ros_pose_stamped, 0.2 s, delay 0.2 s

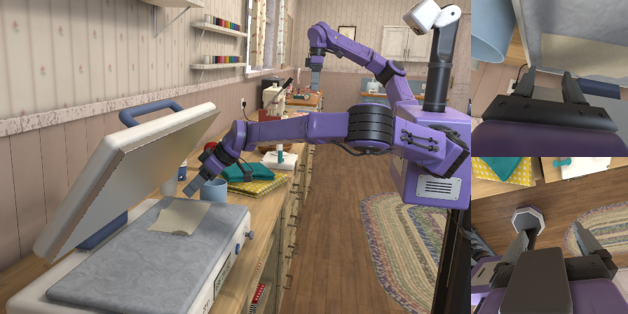R 420 -408 389, 0 0 -100, 0 -100 0, 94. L 695 298 145, 66 0 -75, -2 100 -2, 52. Camera 336 1329 505, 22 -95 -24, -97 -24 4
right_pose: {position: {x: 0.4205, y: -0.4080, z: 0.3894}, orientation: {x: -1.000, y: 0.000, z: 0.000, w: 0.000}}
right_gripper: {position: 0.0940}
left_pose: {position: {x: 0.6952, y: 0.2983, z: 0.1453}, orientation: {x: -0.011, y: 0.936, z: -0.006, w: 0.352}}
left_gripper: {position: 0.0522}

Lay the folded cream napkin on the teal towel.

right_pose: {position: {x: 0.4201, y: -0.4077, z: 0.3896}, orientation: {x: -1.000, y: 0.000, z: 0.000, w: 0.000}}
left_pose: {position: {x: 0.6973, y: 0.2948, z: 0.1451}, orientation: {x: -0.034, y: 0.934, z: -0.017, w: 0.356}}
left_gripper: {position: 0.0546}
